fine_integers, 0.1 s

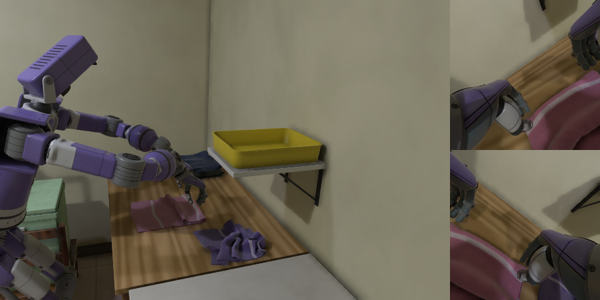R 638 -47 88, 0 0 -100, 100 2 0, 14, tips 15 32 124, 21 62 126, 4 62 126, -13 62 121. L 630 130 88, -1 0 -100, -100 -2 1, 14, tips 15 -32 124, 21 -62 126, 4 -62 125, -13 -62 122. Base. Camera 295 -1296 731, 34 89 -30, 94 -34 4
63776,-4741,8849,21999,22357,26,1438,1480,3248,12436,2101,6186,12573,380,6186,12562,-1272,6207,12136,63007,13002,8837,22322,-21982,-36,1442,1470,-3241,12433,2093,-6202,12568,394,-6163,12489,-1287,-6212,12174,0,0,0

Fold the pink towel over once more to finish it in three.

61726,-5195,9102,22001,22360,22,1912,1480,3002,12436,2101,6335,12573,380,6333,12561,-1272,6462,12137,60913,13345,8991,22320,-21979,-41,1954,1470,-2941,12433,2093,-6351,12568,394,-6460,12489,-1287,-6510,12174,27,-1,0
